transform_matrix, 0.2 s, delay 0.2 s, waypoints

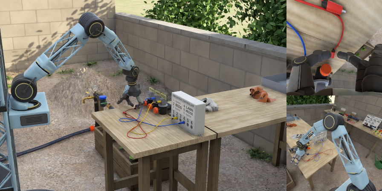R 758 236 21, 14 17 -98, -53 84 8, 16, tips 0 -21 158, 30 122 159, 0 19 160, -30 125 157. Camera 84 -1986 883, 30 90 -32, 95 -32 0
matrix: -0.834 -0.534 0.136 0.758 -0.511 0.842 0.174 0.236 -0.207 0.076 -0.975 0.021; gripper: 0.016; thumb: 0.000 -0.021 0.158; index: 0.030 0.122 0.159; middle: 0.000 0.019 0.160; ring: -0.030 0.125 0.157

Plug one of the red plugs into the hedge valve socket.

matrix: -0.846 -0.515 0.140 0.758 -0.493 0.854 0.168 0.236 -0.206 0.074 -0.976 0.011; thumb: 0.000 -0.020 0.158; index: 0.030 0.125 0.158; middle: 0.000 0.018 0.160; ring: -0.030 0.125 0.156
